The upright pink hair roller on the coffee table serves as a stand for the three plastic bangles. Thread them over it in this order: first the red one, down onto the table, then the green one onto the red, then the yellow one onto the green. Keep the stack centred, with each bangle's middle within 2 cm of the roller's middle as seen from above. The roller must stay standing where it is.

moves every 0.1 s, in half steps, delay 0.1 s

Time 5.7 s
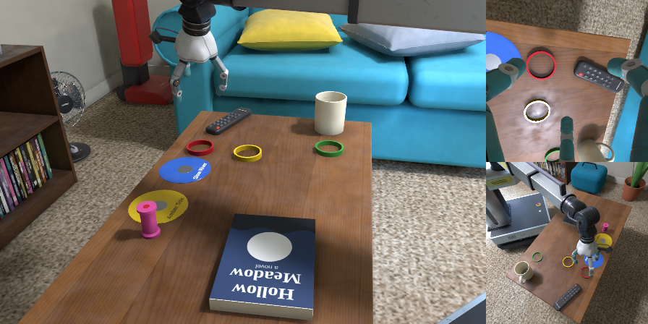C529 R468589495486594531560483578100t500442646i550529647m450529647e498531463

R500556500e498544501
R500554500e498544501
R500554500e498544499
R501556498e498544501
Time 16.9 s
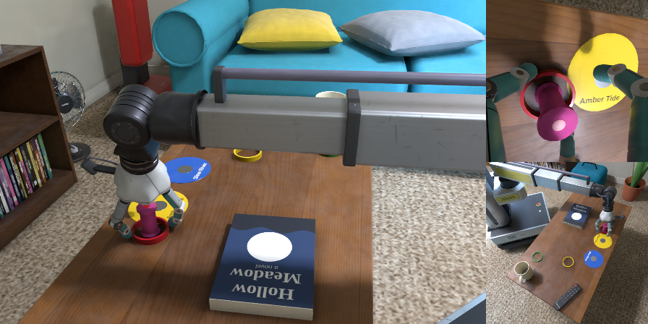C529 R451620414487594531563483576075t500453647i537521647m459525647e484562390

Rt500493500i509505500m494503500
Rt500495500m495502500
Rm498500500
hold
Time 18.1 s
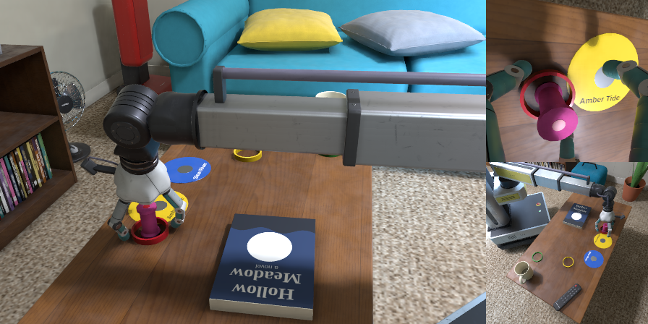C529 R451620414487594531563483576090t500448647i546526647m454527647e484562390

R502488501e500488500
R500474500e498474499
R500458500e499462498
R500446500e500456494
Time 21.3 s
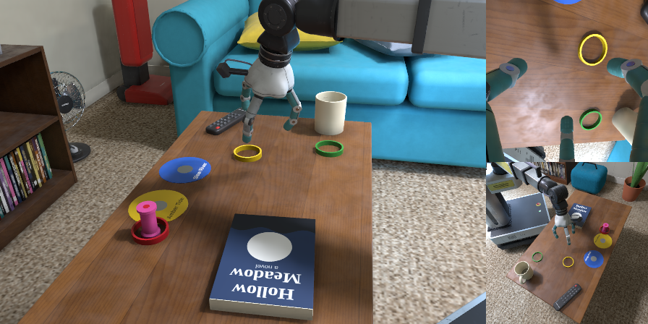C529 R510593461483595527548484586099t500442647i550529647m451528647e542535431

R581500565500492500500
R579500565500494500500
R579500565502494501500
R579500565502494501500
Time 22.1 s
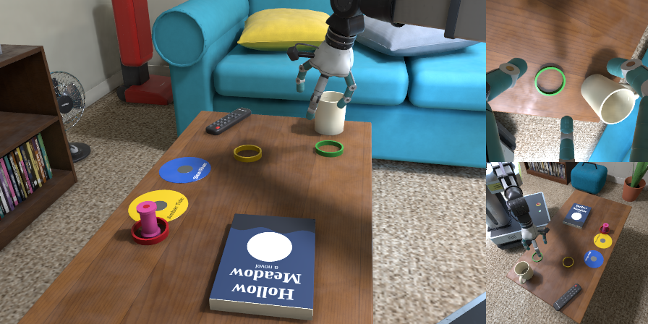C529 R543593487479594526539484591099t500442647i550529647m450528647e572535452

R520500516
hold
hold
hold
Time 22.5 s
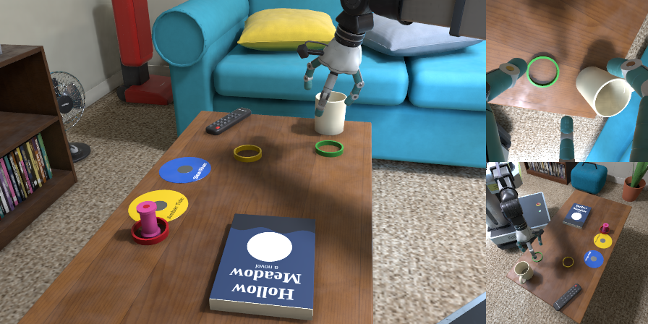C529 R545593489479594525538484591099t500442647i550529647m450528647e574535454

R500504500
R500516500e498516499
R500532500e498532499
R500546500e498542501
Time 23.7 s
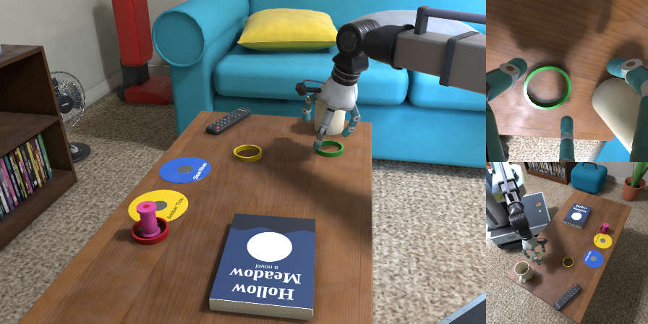C529 R545615489480594526538484591099t500442647i550529647m450528647e574557454

R500498500
hold
hold
R501500504
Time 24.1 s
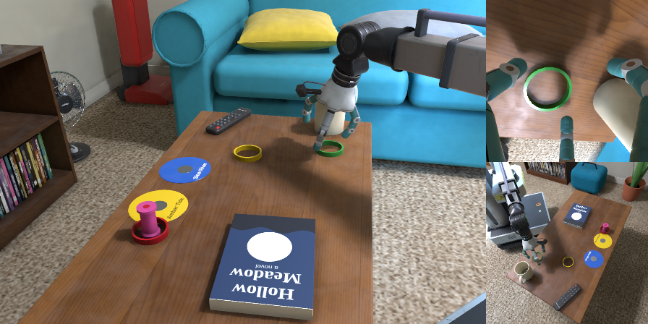C529 R545615489479594526538484591099t500442647i550529647m450528647e574557454

R500500508500502500500
hold
R499500502
hold
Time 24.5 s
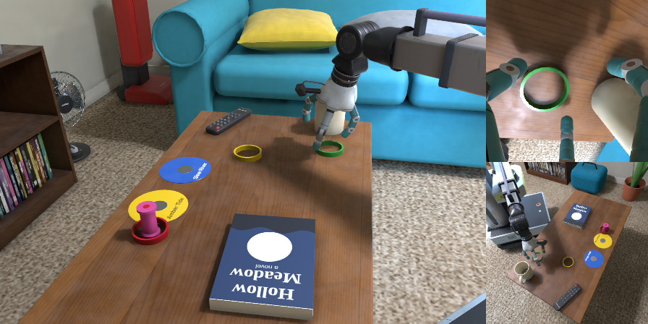C529 R545615490480594526538484591099t500442647i550529647m450528647e574557455

hold
R500504500
R500516500e498514501
R500528500e498526501
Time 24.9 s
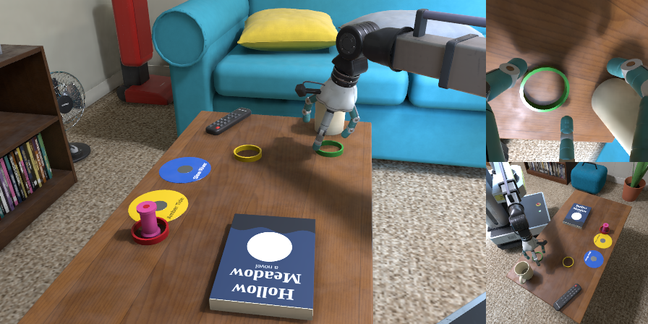C529 R545617490480594526539484591099t500442647i550529647m450528647e574558455

R500528500e498528501
R500518500e498518501
hold
R499502502498500499500
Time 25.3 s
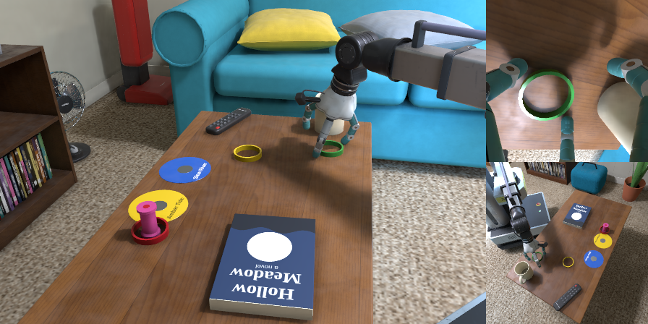C529 R545620490480595526539484591098t500443647i550529647m451530646e573562455

Rt500498500m498499500
hold
Rt500499500m500498501
Rt500504500i497498500m503496501
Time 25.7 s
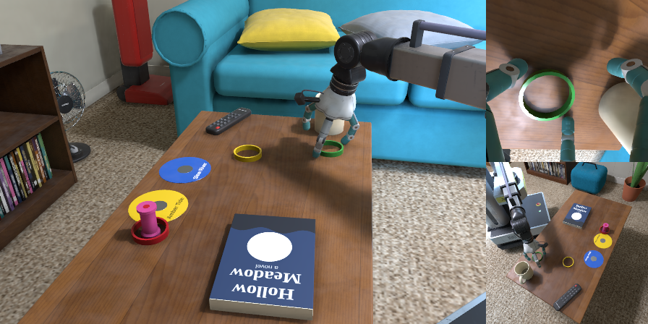C529 R545621490481595524539485591098t500443646i550529647m452530646e573562456

Rt500507500i494497500m507494501
Rt500511501i491495500m510492501
Rt500511501i491495500
R499498504504498501500i496498500m504494501
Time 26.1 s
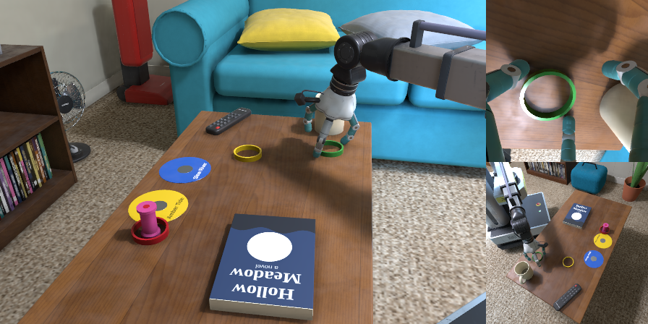C529 R545621490480595524539485591086t500447646i542524647m458527646e573562456

Rt500509500i496498500m503495501
Rt500504500m502496501
Ri499499500m501499501
Rt500504500i494496499m506497500
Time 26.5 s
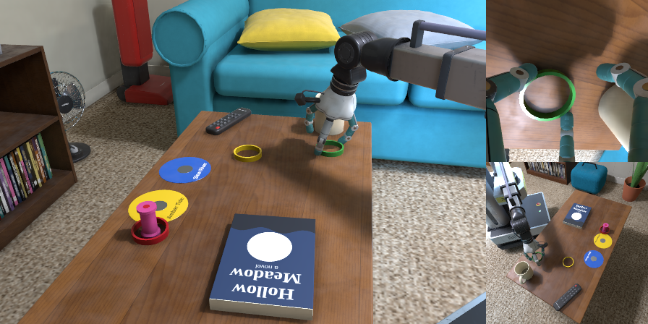C529 R545621490481595525538484591076t500454647i539523647m460523647e573562455

Rm506497499
Rt500505499m506497499
Rt500501500i501500500m500499500
hold
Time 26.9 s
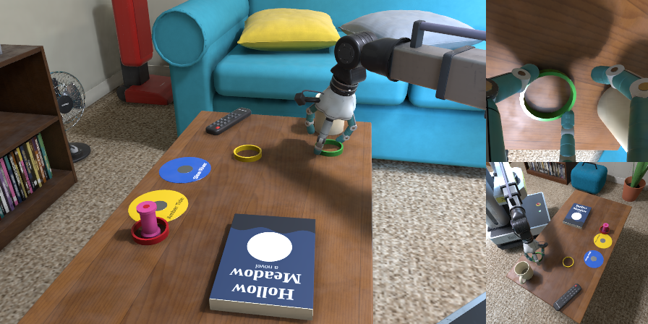C529 R545621491480595525538484591068t500456646i534519646m463523646e573562455

hold
hold
R500494500
R500482500e500482500
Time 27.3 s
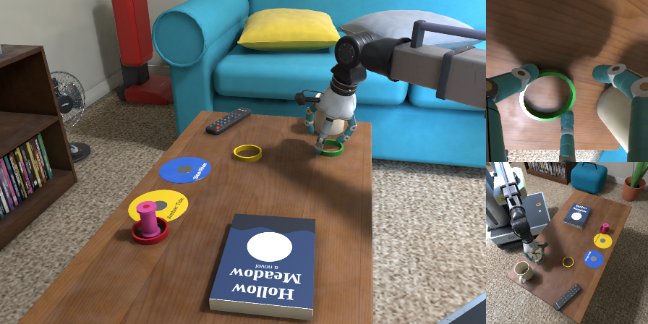C529 R545620491480595525538484591071t500455647i536520646m462522647e573562455

R500466500e500468500
R500452500e503458497
R500442500e506454493
R500442500e504454495
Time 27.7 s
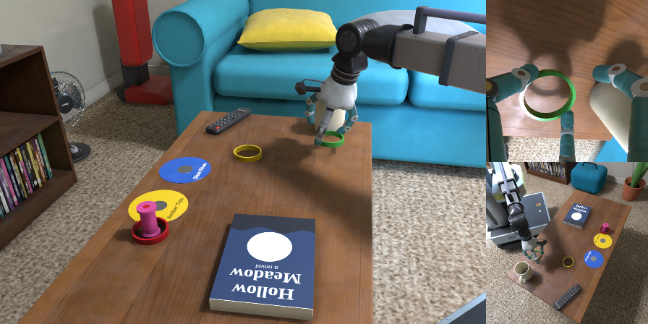C529 R545612491480594526538483591071t500455647i536520646m462522647e574554455

R500442500e503456497
R500446500e501456498
R500446500e500456500
R500448500e500456500
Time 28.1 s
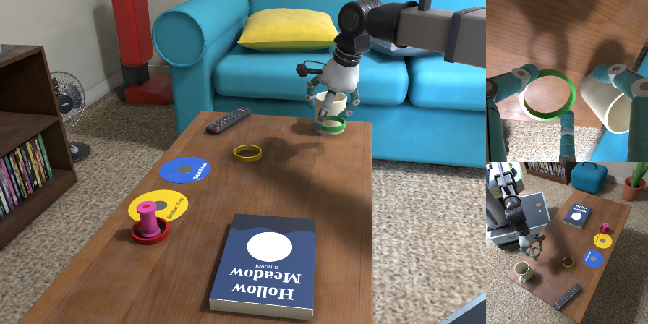C529 R545601491479594526539483591071t500455647i536520646m462522647e574544455

R500456500e497456503
R500472500e497470503
hold
hold
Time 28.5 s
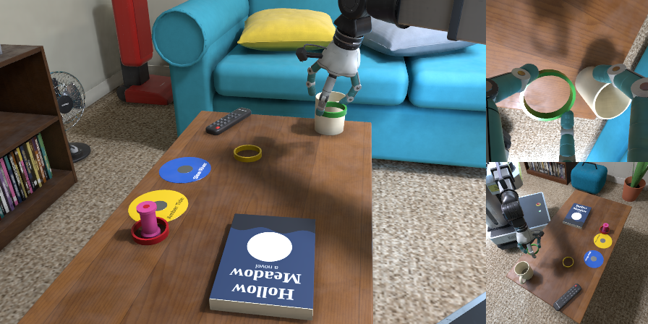C529 R545595491480595525538484591071t500455647i536520646m462522647e573537455

hold
hold
R483500487
R463500470
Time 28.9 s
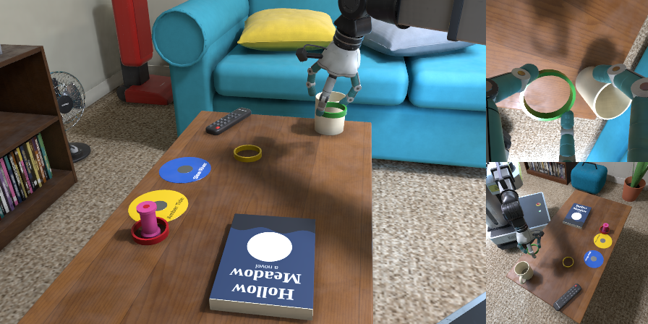C529 R544596490480595525538484591071t500455647i536520646m462522647e572537454

R441500452500502500500
R428500439
R420500433500502500500
R420498433
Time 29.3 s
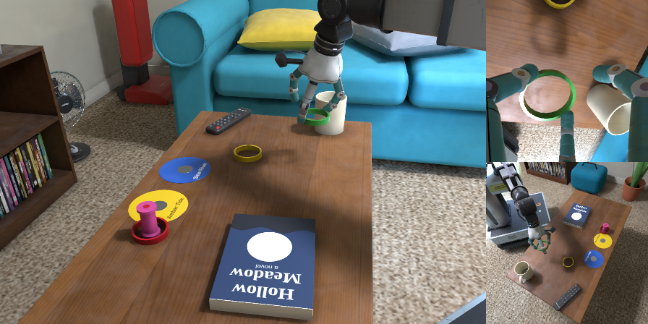C529 R529596478481595526540483590071t500455647i536520646m462522647e560537444

R418498432499502502500
R417500434501502502500
R419500435
R420500433500502500500
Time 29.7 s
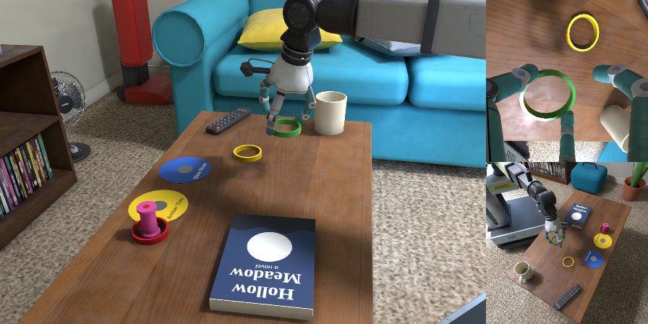C529 R512595463480594527541483590071t500455647i536520646m462522647e545537432

R420500433
R417500434499502502500
R419500435499502502500
R420500433499502502500
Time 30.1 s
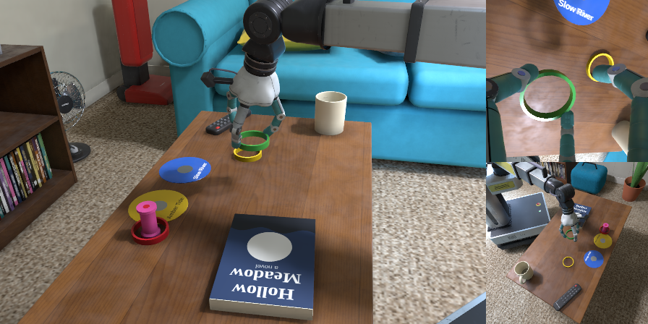C529 R494595449481594527543483589071t500455647i536520646m462522647e528537421

R420500433
R419500435500502500500
R419500435
R420500433499502502500
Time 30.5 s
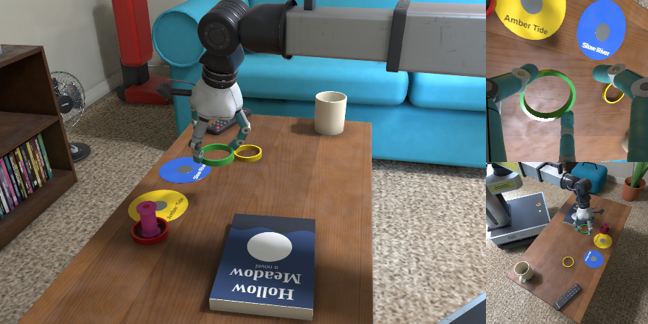C529 R476595435481594528544483588071t500455647i536520646m462522647e512537409

R420500433
R419500435500502500500
R420500437500502500500
R428500441
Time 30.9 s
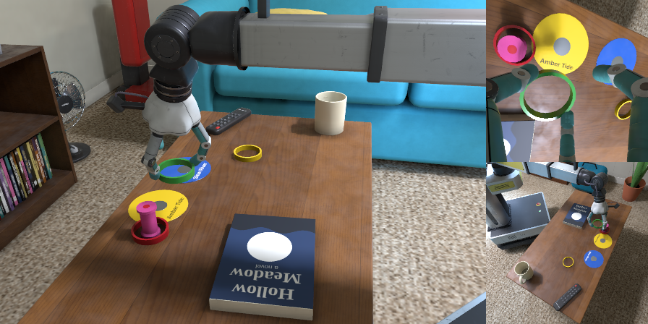C529 R459595421481594528545483588071t500455647i536520646m462522647e495537397

R445498453
R463498468499502502500
R482500484
hold
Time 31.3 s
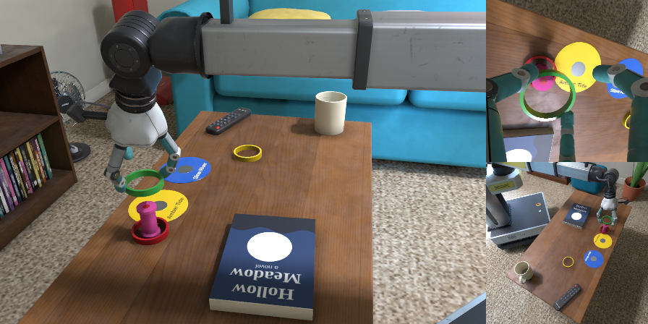C529 R450595413481594528546483587071t500455647i536520646m462522647e487537391

hold
R500500500
hold
R500508500e499510498
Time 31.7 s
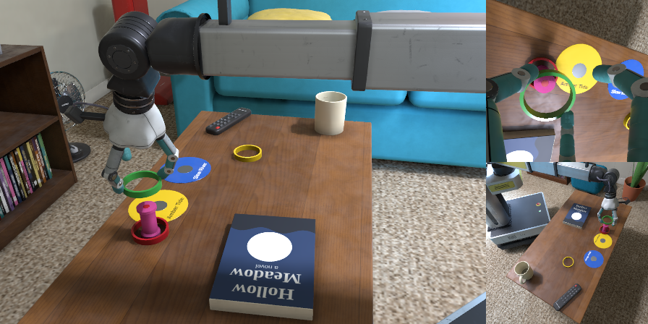C529 R450595413481594528546484587071t500455647i536520646m462522647e487537391

R500524500e499524498
R500540500e498538499
R500552500e496544501
R500560500e494546505
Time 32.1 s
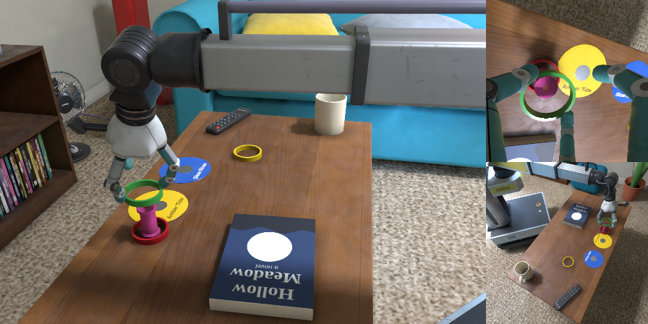C529 R450602413481594528546484587071t500455647i536520646m462522647e487544391

R500556500502500501500e495544503
R500554500e498544499
R500556500e498544499
R500550500e498544499
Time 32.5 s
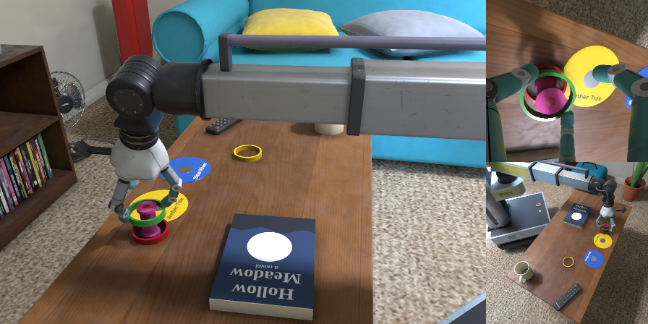C529 R450613413481594527546484587071t500455647i536520646m462522647e486555392

R500538500e504542495
R500520500e501522496
hold
hold
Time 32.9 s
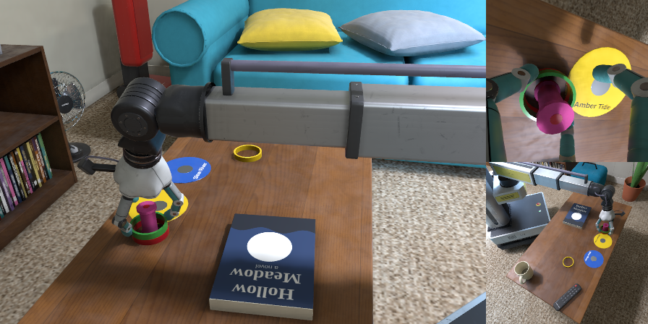C529 R450618413481594528546483587071t500455647i536520646m462522647e487560391

hold
hold
hold
Rt500501500m500499500
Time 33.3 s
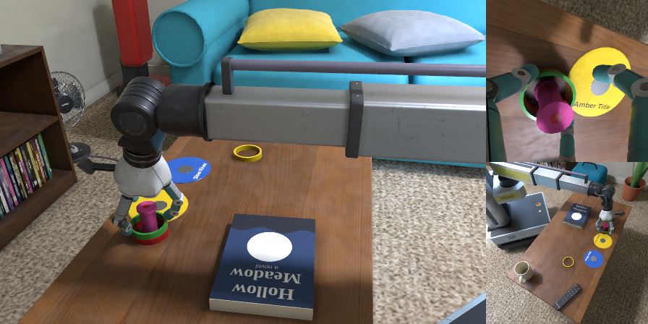C529 R450618413481594528546483587071t500455647i536520646m462522647e487560391

Rt500499500m499500500
hold
Rt500498500i502501500m499501500
Rm499501500
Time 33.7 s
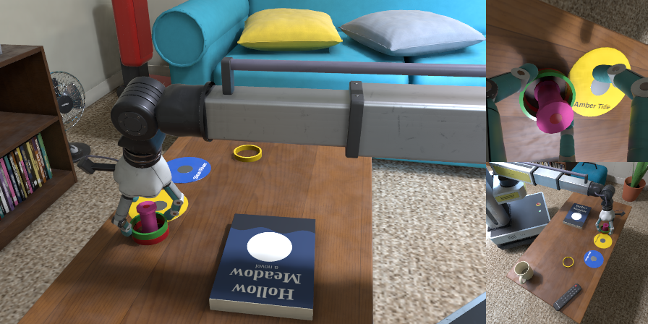C529 R450618413481594528546483587072t500454647i536520646m461523647e487560391

Rt500497500i504502500m497502500
Rt500494500i508505500m494503500
Rt500494500i508505500m494503500
hold
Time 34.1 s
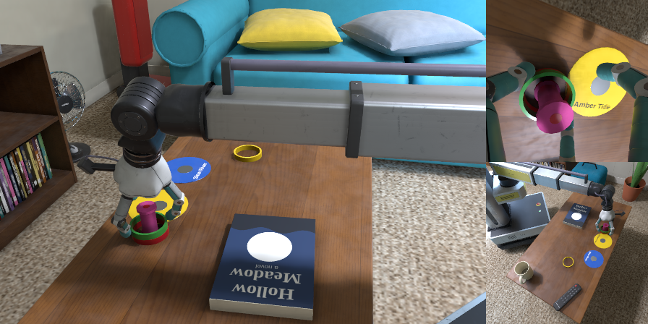C529 R450618413481594528546483587085t500449647i543524646m456525647e487560391

hold
hold
hold
hold
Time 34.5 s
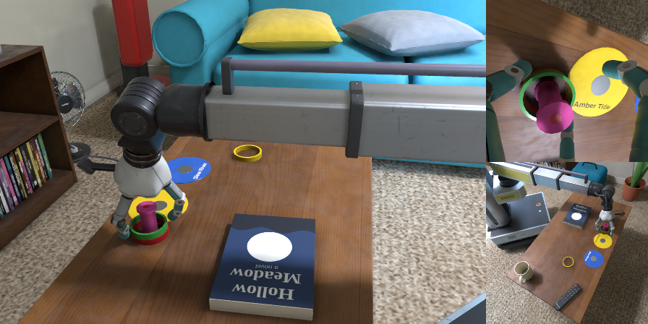C529 R450618413481594528546483587089t500447647i546526646m455526647e487560391

R500496500
R500482500e500482500
R500464500e500466500
R500450500e501456498
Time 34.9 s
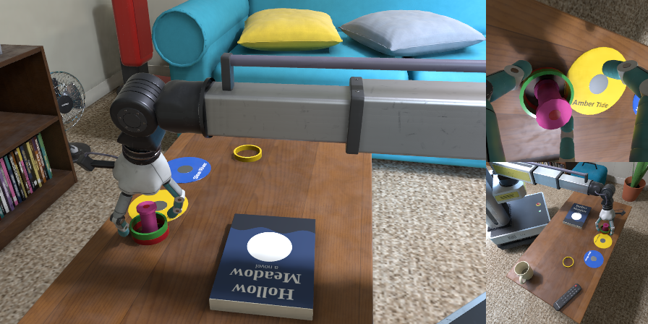C529 R450614413481594528546483587089t500447647i546526646m455526647e487556391

R500446500e501454496
R500446500e501456496
R500452500e498456499
R500466500e497464503
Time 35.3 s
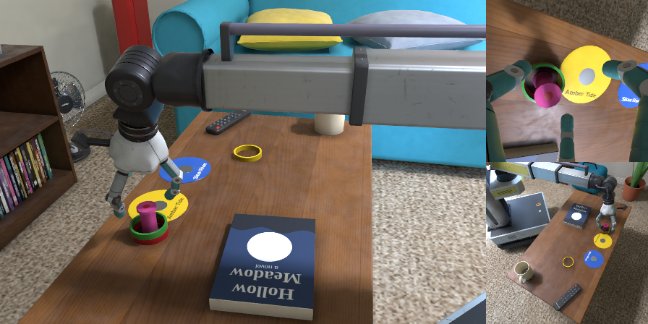C529 R450604413480594529546483587089t500447647i546526646m455526647e487546391

hold
hold
hold
hold
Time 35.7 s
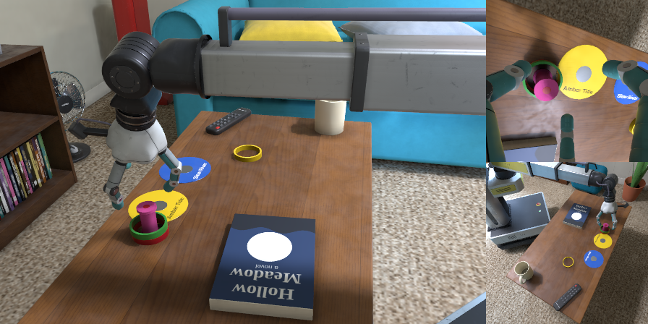C529 R450602413481594528546483587089t500447647i546526646m455526647e487544391

R511500518500498500500m499500500
R524500538500494500500t500496500i504502501m496502500
R538500563500492500500t500495500i505503501m495503500
R548500579501490498500i504503500
